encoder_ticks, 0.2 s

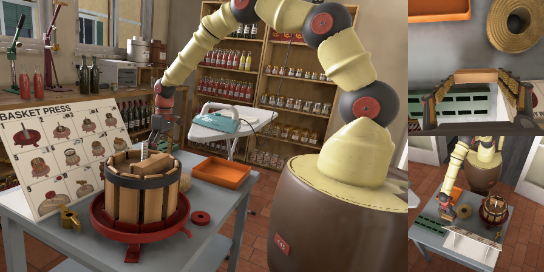R joints 54 37 28 74 0 40 -7, 422 -534 49, 0 0 -100, 73 69 0, 109. Torso joints 255. Base. Camera 644 467 460, -36 -89 -29, -93 34 11
2660,2473,2372,2887,2046,2505,1969,109,255,0,0,2048

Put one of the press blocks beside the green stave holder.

2660,2473,2373,2888,2046,2502,1969,100,255,0,0,2048
